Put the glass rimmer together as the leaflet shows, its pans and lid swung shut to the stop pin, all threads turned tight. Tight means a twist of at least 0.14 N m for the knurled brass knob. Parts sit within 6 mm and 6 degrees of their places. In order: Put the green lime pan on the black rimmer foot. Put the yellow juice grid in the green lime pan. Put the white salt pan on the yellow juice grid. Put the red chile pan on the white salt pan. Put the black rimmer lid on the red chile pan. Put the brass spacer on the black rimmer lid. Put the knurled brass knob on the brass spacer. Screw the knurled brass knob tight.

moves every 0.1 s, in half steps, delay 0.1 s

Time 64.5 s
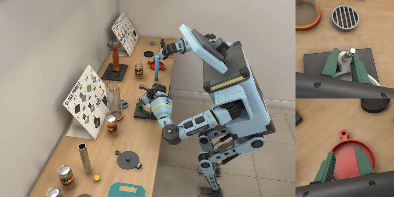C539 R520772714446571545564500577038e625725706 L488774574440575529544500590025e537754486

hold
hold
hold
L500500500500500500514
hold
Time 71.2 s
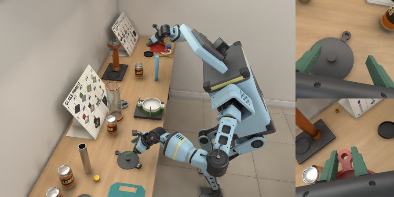C539 R504730703442571541558500581026e603721702 L479772474433572519527500596089e580731422

R492476407501490498500
R493490397500490500500e462492483
R493498391498490499500
R492500389498488499500
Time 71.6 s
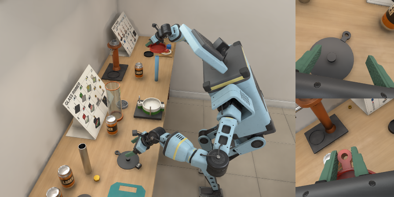C539 R502724683440571537553500585026e594719699 L479772474433572519527500596089e580731422

R492502389498488499500
R492502389500488500500
R491504390500488500500
R493510391500488500500
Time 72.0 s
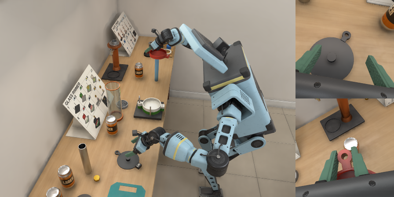C539 R501724659437571532545500589026e583719692 L479772474433572519527500596089e581731422

R493518394500488500500e451490461
R493528394500488497500e454478458
R494532395500490497500e452494454
R493534397500490500500e453494450 L500500500
